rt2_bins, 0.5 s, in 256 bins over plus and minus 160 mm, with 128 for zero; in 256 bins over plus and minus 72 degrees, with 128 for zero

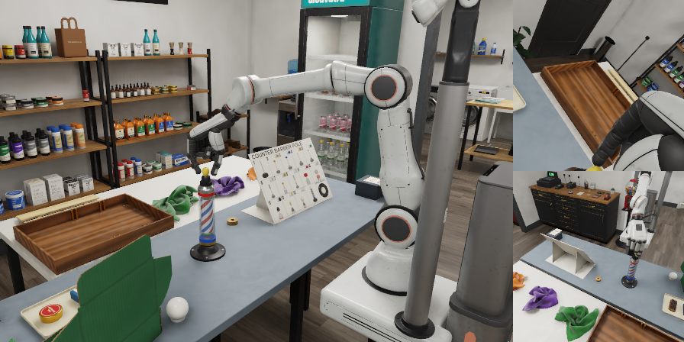R 647 168 305, 1 -1 -100, 91 42 0, 17, tips 21 40 176, 21 94 178, 9 61 105, -14 57 94, -30 55 84. Base. Camera -293 992 714, 63 -71 -32, -75 -66 1

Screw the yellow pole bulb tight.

0 128 128 128 127 128 186 225 128 128 128 128 128 128 128 128 128 128 128 128 128 128 128 128 128 128
